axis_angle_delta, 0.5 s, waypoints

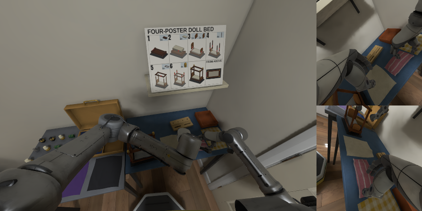R 445 -356 60, -2 -2 -100, 60 80 -3, 49, tips 13 18 134, 26 84 136, 7 84 136, -11 43 71. L 413 -174 187, 0 0 -100, -98 18 0, 32, tips 15 -26 134, 26 -75 135, 6 -75 135, -11 -43 72. Base. Head -4 45. Camera 135 -9 784, 70 -5 -71, -7 -100 0

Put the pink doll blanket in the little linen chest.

right position: 1.8 3.5 -1.3; rotation: 0.02 -0.02 1.00 33.4; gripper: 5.6; thumb: 0.0 -0.4 0.0; index: 0.0 0.3 0.0; middle: 0.0 0.3 0.0; ring: 0.0 0.0 0.0
left position: 0.1 6.9 4.6; rotation: 0.27 0.33 -0.90 1.2; gripper: 3.3; thumb: 0.0 0.1 0.0; index: 0.0 0.0 0.0; middle: 0.0 0.0 0.0; ring: 0.0 0.0 0.0
base: 0.0 0.0 0.0
